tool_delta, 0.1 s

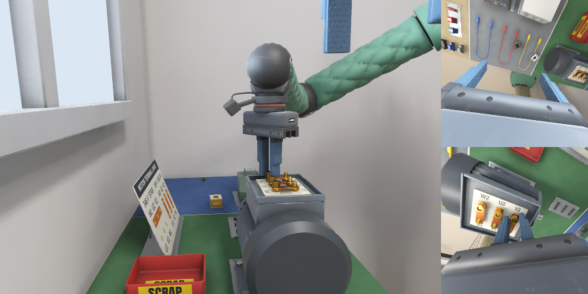R 96 160 648, 0 100 0, -61 0 79, 20. L 104 -42 221, 0 100 0, -11 0 99, 110. Base. Camera 389, 0 16 99, 100 3 0

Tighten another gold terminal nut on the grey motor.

R499500500500500442500 L500500500500500500500 B500500500
